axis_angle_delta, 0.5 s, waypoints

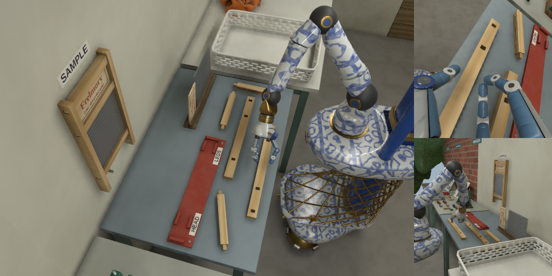R 437 195 74, 12 65 -75, 98 -17 0, 34, tips 0 -54 146, 9 5 147, -9 5 147. Base. Camera 548 1021 1291, 7 -60 -80, -100 -10 -1

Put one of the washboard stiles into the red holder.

position: -0.1 -0.3 -5.5; rotation: -0.15 0.98 -0.12 0.5; gripper: 3.3; thumb: 0.0 0.0 0.0; index: 0.0 0.0 0.0; middle: 0.0 0.0 0.0
